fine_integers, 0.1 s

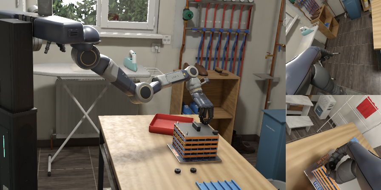R 585 -496 139, 0 -1 -100, -18 -98 1, 16, tips 17 31 124, 23 63 126, 6 62 125, -10 40 61, -21 40 56. L 336 358 363, 0 0 -100, -100 0 0, 96, tips 15 12 123, 21 -106 124, 4 -106 125, -13 -107 122, -28 -104 102. Base. Camera -905 -1399 746, 72 63 -28, 67 -74 6
58511,-49583,13943,31221,-2793,-43,1633,1660,3078,12409,2280,6253,12560,633,6169,12489,-1009,4015,6113,-2081,3950,5560,33611,35784,36320,22198,-22181,-6,9600,1502,1200,12308,2110,-10567,12423,400,-10620,12530,-1255,-10690,12154,-2815,-10437,10222,0,0,0

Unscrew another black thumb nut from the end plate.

58543,-49636,13991,31403,-610,42,93,2038,6787,10592,2008,4183,11737,536,4388,11596,-1014,4016,5894,-2089,3943,5421,33576,35768,36339,22208,-22191,5,9600,1502,1200,12308,2110,-10567,12423,400,-10620,12530,-1255,-10690,12154,-2815,-10437,10222,1,4,-2
